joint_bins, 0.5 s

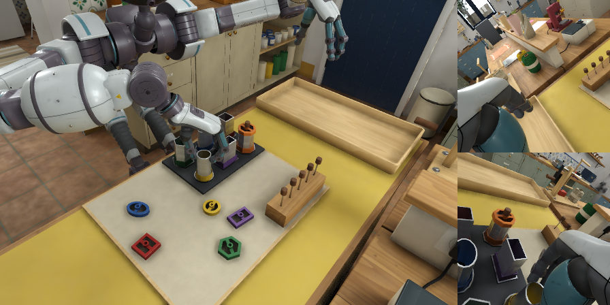R joints 133 58 -83 117 93 -62 9, 691 -137 105, 0 2 -100, 62 78 2, 31, tips 22 31 153, 30 82 154, 6 82 154. L joints 149 67 -76 114 86 -91 44, 673 323 295, 0 0 -100, -100 4 0, 119, tips 21 14 152, 30 -130 154, 6 -130 154. Torso joints 268. Camera 1202 -523 651, -56 52 -64, 66 75 4

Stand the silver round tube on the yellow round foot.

128 128 128 129 128 128 128 37 125 103 137 129 146 134 127 137 131 128 128 128 128 128 128 128 255 128 128 128 128 128 128 128 128 128 129
